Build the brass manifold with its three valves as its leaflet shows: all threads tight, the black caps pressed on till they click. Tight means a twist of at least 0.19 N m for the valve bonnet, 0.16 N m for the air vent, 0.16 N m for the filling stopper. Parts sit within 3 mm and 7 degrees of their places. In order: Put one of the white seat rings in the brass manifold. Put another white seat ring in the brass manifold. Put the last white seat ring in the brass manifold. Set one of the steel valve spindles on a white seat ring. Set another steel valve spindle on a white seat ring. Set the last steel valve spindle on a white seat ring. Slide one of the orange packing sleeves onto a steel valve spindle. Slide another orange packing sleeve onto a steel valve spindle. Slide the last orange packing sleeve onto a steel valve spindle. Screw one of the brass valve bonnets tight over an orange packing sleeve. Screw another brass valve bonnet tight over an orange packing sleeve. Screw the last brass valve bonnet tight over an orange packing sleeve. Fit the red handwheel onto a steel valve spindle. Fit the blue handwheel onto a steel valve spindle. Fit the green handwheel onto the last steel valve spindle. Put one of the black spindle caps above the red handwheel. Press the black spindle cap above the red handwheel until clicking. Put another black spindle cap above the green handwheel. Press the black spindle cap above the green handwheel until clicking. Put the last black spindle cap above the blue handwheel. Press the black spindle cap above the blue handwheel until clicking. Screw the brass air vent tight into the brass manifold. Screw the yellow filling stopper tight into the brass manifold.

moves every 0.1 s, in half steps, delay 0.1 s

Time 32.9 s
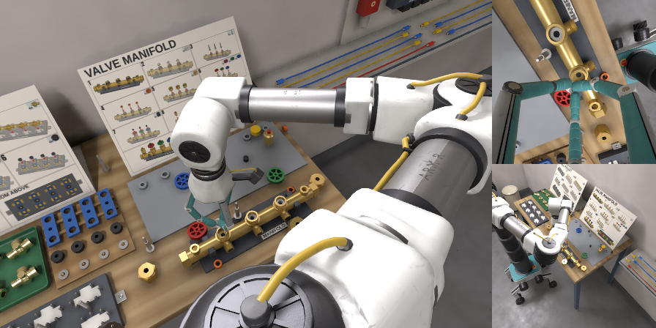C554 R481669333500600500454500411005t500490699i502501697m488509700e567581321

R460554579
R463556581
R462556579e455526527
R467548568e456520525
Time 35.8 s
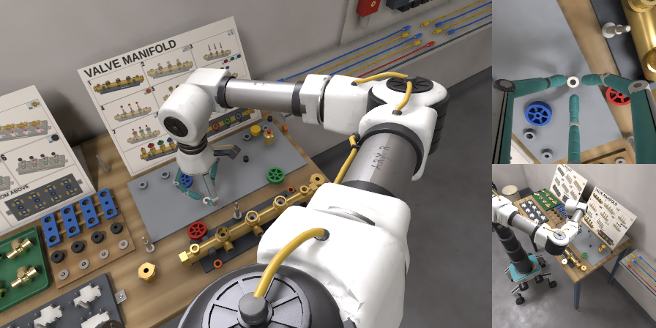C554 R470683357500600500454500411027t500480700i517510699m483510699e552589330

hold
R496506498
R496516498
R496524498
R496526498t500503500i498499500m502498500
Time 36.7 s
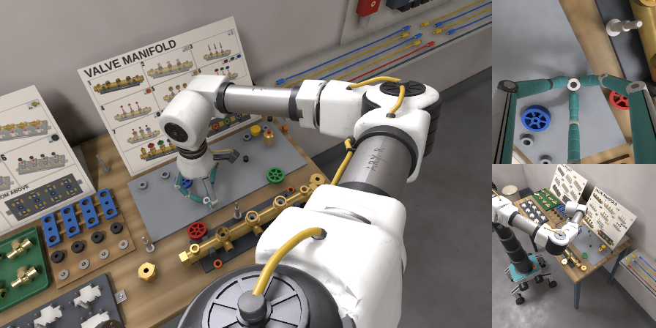C554 R469687357500600500454500411018t500485700i513508699m486508699e551591331

Rt500501500i500499500m504498500
Rt500503499i497498499m504498499
Rt500507497i491495496m508495496
hold
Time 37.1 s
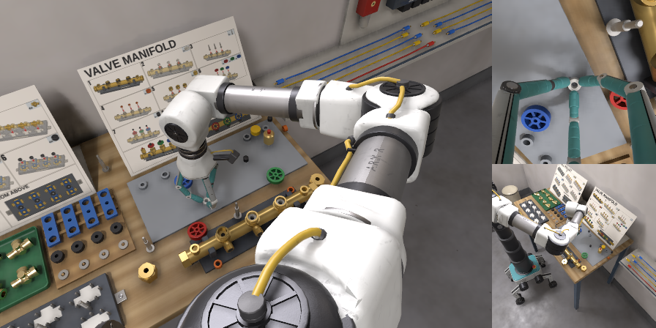C554 R469687357500600500454500411014t500487700i512507699m489507700e551591331

Rt500507498i491495497m508495497
Rt500505499i493496498m507496498
Rt500507498i491495497m509495497
Rt500508497i490494496m510494496
Rt500509497i489493496m511494496
hold
R500494496
R501482494
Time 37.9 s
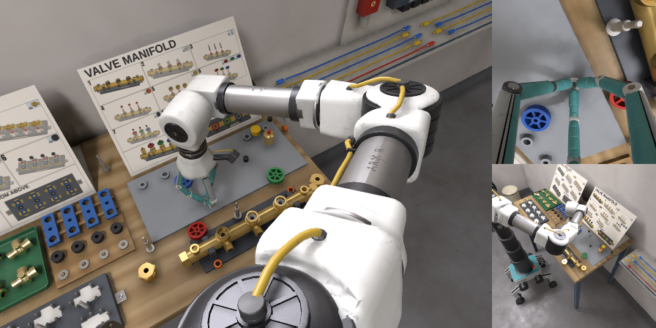C554 R469687357500600500454500411007t500491698i509505698m492505698e551591331

R506464483
R516446462
R525434439
R535430416
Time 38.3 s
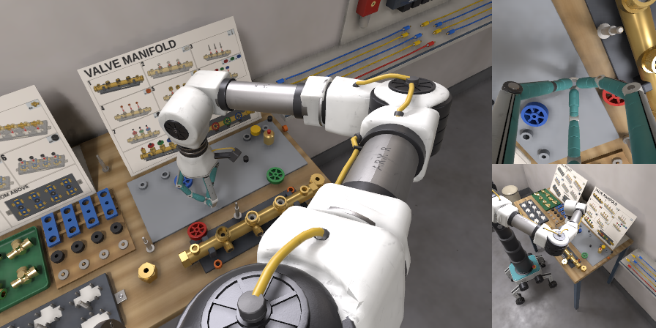C554 R471682354500600500454500411007t500491698i509506699m492505699e553589330

R542430405
R543432399
R540442405
R533456418
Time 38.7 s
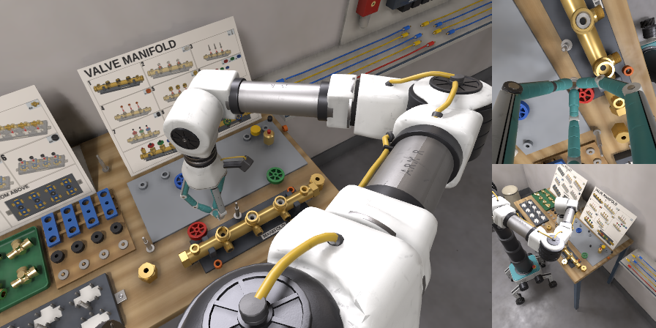C554 R477671340500600501454501411007t500491698i509506699m492505699e562584324

R525478439
R516502460
R508514477e515496488
R503514488e508492495
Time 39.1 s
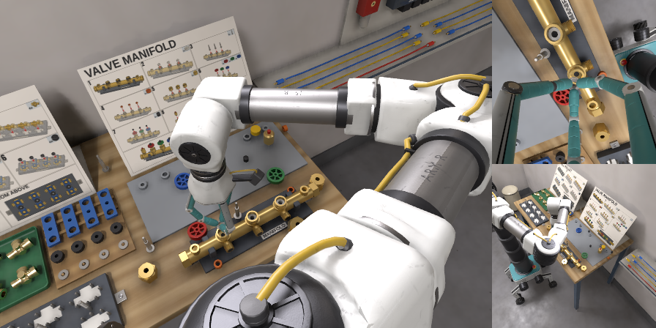C554 R481668331500600501454500411007t500491698i509506699m492505699e568581320

Re508494495
hold
hold
hold
R498508500496500500500
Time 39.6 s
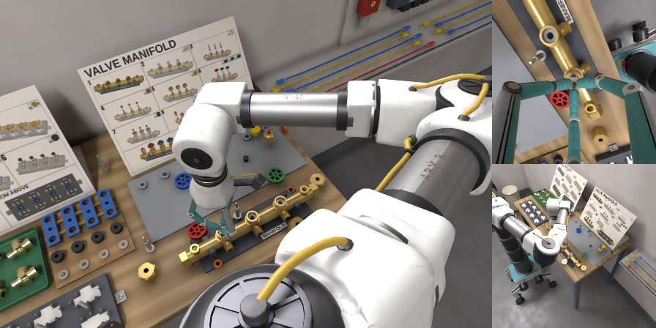C554 R482670330500600500454500411007t500491698i509506699m492505699e568581320

R496516500494500501500
R496520500
R498520498
R498516498
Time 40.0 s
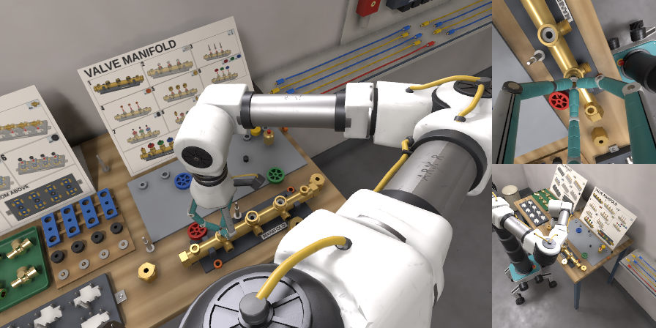C554 R482672330500600498454498411007t500491698i509506699m492505699e568582320

R498512496
R498508498
hold
hold
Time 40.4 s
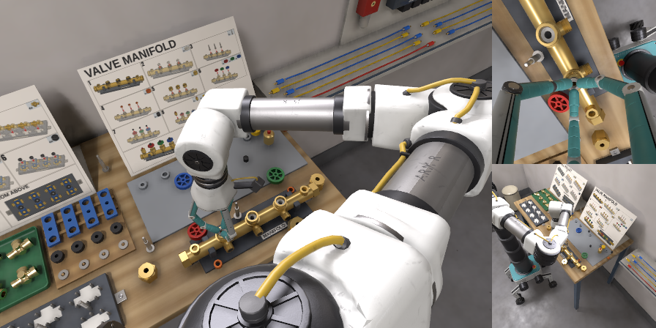C554 R481674330500600498454498411007t500491698i509506699m492505699e567583320

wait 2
R500498496500502500500t500507498i490494496m510494496
R500498496500504500500t500501499i497498498m503498498
Rt500494500i504502500m495503500
Rt500491501i507504501m493504501
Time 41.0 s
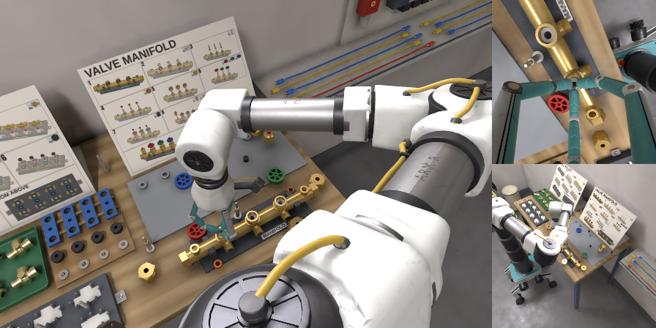C554 R482675330499600497453497412007t500490698i509506699m492505699e567583320

Ri508504502m492505502
R498494498i504502501
R494484497m499501500
R485472496i499500500
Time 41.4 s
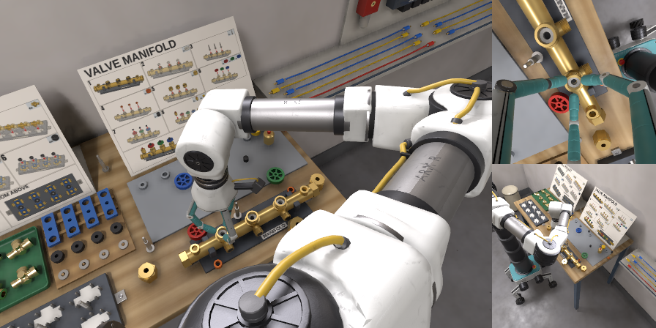C554 R482675330499600497452497412024t500482699i516509700m484509700e567583320

R461466494
R433468491502500500500
R400478489
R380486485502498500500e397534566
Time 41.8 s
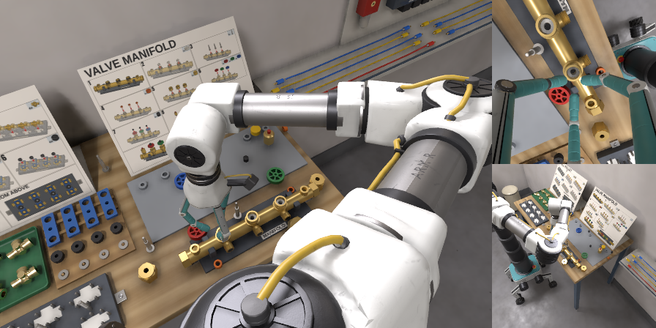C554 R477670330499600498452498412023t500482699i515509700m484509699e564583323

R365490485e379536568
R363492483502498500500e372528565
R369492482e375530552
R379494483504498500500e386522543
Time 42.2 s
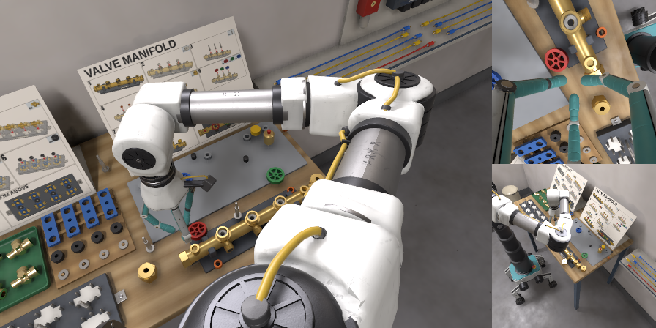C554 R457669328500600498453498412023t500482699i515509700m484509699e545589334

R404494489
R430496490
R459496493
hold
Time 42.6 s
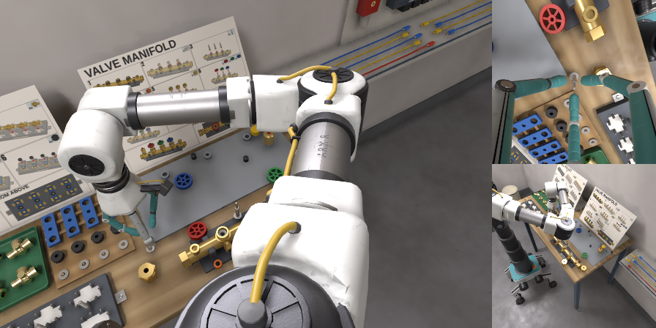C554 R440668326500600500454500411023t500482699i515509700m484509699e528592340

hold
hold
hold
R498514498
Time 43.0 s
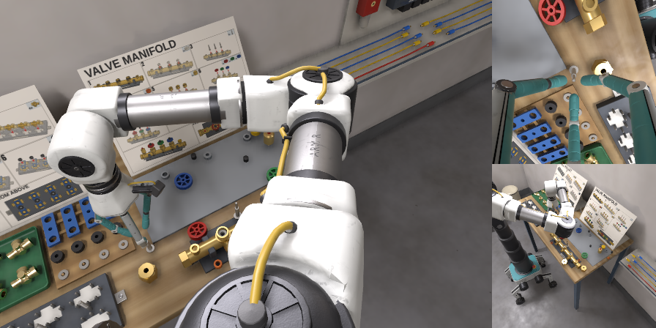C554 R438668326500600500454500411023t500482699i515509700m484509699e525593341

R498530498
R498550498
R500560496
R500558496
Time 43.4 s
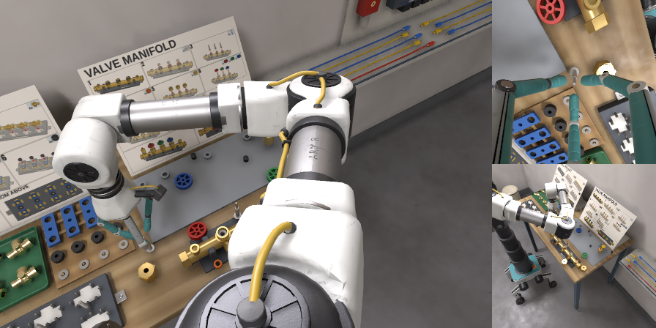C554 R438673326500600500454500411023t500482699i515509700m484509699e525594340

R500548496t500502500i497498500m502499500
R498530498t500505500i496497500m504497500
R498516498i495497500
Rt500505500i495497500m504498500
